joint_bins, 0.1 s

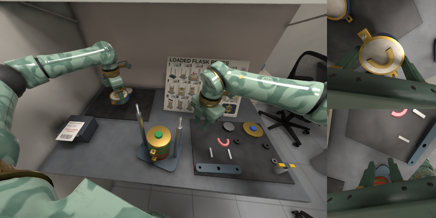R joints 98 8 -97 84 -119 101 79, 472 10 141, 0 -1 -100, -56 -83 1, 30. L joints 91 66 -88 90 121 -106 25, 488 425 142, 0 2 -100, -55 -83 -2, 92. Torso joints 358. Base. Camera 134 32 536, 64 27 -72, 39 -92 0

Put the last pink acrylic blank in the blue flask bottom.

126 139 125 132 128 123 117 71 131 124 127 138 132 124 141 189 128 128 128 128
